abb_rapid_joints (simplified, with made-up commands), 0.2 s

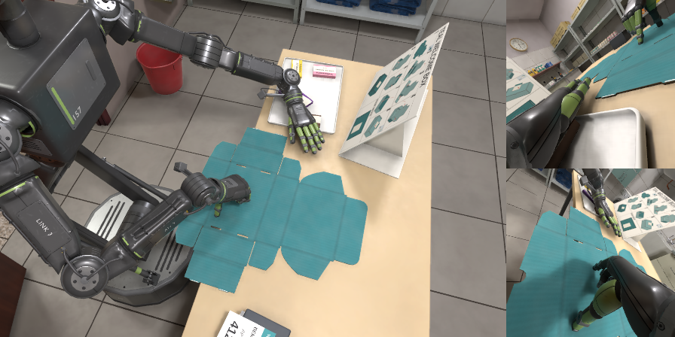R joints 41 28 -59 100 48 -61 -3, 457 -20 812, 4 -1 -100, 51 86 1, 74, tips 15 -14 122, 15 105 124, 6 44 75, -10 40 66, -21 39 60. L joints 49 26 -34 19 120 -68 -105, 598 264 760, 23 -45 -87, -47 73 -50, 29, tips 55 -104 74, 27 -143 96, 5 -153 102, -17 -145 97, -40 -121 88. Torso joints 428. Base. Camera 645 -506 1759, -14 53 -83, 97 26 0
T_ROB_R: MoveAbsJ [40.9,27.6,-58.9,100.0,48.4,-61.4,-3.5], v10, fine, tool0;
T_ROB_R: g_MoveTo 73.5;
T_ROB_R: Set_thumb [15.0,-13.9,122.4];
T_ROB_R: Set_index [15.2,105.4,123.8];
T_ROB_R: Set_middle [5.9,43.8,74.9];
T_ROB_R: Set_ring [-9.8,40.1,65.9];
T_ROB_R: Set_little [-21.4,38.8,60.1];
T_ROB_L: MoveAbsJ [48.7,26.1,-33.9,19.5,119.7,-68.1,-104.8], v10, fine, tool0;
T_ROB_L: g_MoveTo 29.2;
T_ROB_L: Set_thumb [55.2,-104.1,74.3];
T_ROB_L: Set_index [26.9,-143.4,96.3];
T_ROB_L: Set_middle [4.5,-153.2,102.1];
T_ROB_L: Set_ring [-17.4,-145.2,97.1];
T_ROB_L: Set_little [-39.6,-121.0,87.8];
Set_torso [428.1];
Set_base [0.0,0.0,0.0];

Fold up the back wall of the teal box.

T_ROB_R: MoveAbsJ [37.7,28.5,-60.0,103.1,39.4,-58.4,-1.1], v80, fine, tool0;
T_ROB_R: g_MoveTo 59.2;
T_ROB_R: Set_thumb [15.6,-10.7,123.7];
T_ROB_R: Set_index [17.1,104.9,124.5];
T_ROB_R: Set_middle [5.9,43.8,74.8];
T_ROB_R: Set_ring [-9.8,40.2,65.9];
T_ROB_R: Set_little [-21.1,38.8,60.0];
T_ROB_L: MoveAbsJ [48.9,26.0,-33.9,19.0,119.7,-68.3,-105.0], v10, fine, tool0;
T_ROB_L: g_MoveTo 29.4;
T_ROB_L: Set_thumb [54.6,-104.0,74.4];
T_ROB_L: Set_index [26.9,-143.7,96.0];
T_ROB_L: Set_middle [4.5,-153.0,102.3];
T_ROB_L: Set_ring [-17.5,-145.2,97.2];
T_ROB_L: Set_little [-40.1,-122.3,85.6];
Set_base [-0.1,0.0,0.0];
